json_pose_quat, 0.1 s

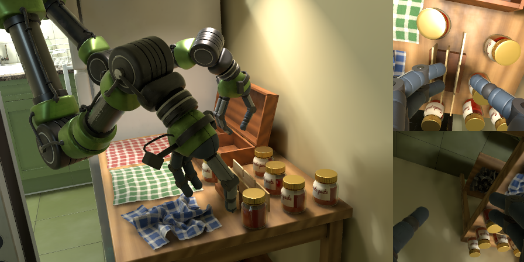R 385 -622 214, 23 11 -97, -45 89 0, 73, tips 0 -45 145, 12 45 147, -12 45 147. L 581 -209 174, 0 1 -100, 99 10 0, 29, tips 0 23 145, 12 -24 146, -12 -24 146. Base. Camera 236 -1174 522, 22 92 -33, 96 -26 -7
{"right": {"position": [0.385, -0.622, 0.214], "rotation": [0.126, -0.230, 0.965, 0.029], "gripper": 0.073, "thumb": [0.000, -0.045, 0.145], "index": [0.012, 0.045, 0.147], "middle": [-0.012, 0.045, 0.147]}, "left": {"position": [0.581, -0.209, 0.174], "rotation": [0.002, -0.670, -0.742, -0.003], "gripper": 0.029, "thumb": [0.000, 0.023, 0.145], "index": [0.012, -0.024, 0.146], "middle": [-0.012, -0.024, 0.146]}, "base": [0.000, 0.000, 0.000]}

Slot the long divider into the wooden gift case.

{"right": {"position": [0.384, -0.621, 0.214], "gripper": 0.072, "index": [0.012, 0.045, 0.146], "middle": [-0.012, 0.045, 0.146]}, "left": {"position": [0.588, -0.259, 0.170], "rotation": [-0.002, -0.686, -0.727, -0.002], "gripper": 0.025, "thumb": [0.000, 0.022, 0.145], "index": [0.012, -0.022, 0.146], "middle": [-0.012, -0.022, 0.146]}}
